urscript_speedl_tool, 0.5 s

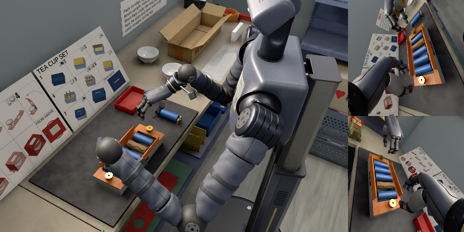R -68 907 983, -30 95 -9, -86 -31 -41, 37, tips 15 22 124, 23 74 125, 6 74 125, -10 40 65, -21 39 59. L -196 907 748, -34 94 6, -12 2 -99, 38, tips 15 -21 124, 24 -74 125, 6 -75 125, -10 -40 65, -21 -39 59. Base. Camera 1055, 2 68 74, 100 -3 0

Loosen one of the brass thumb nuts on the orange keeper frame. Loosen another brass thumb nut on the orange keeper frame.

speedl(in_tool([0.004, -0.008, 0.025, 0.64, 0.00, 1.12]), a=5) # right
rq_move(138) # right
set_thumb([0.000, -0.015, 0.001]) # right
set_index([0.000, 0.005, 0.000]) # right
set_middle([0.000, 0.007, 0.001]) # right
set_ring([0.000, -0.001, 0.002]) # right
set_little([0.001, 0.000, 0.002]) # right
speedl(in_tool([0.014, 0.004, 0.026, -0.04, 0.29, 1.36]), a=5) # left
rq_move(139) # left
set_thumb([0.000, 0.013, 0.001]) # left
set_index([0.000, -0.004, 0.001]) # left
set_middle([0.001, -0.005, 0.001]) # left
set_ring([0.000, 0.000, 0.002]) # left
set_little([0.001, 0.000, 0.002]) # left
set_base([0.000, 0.000, 0.000])
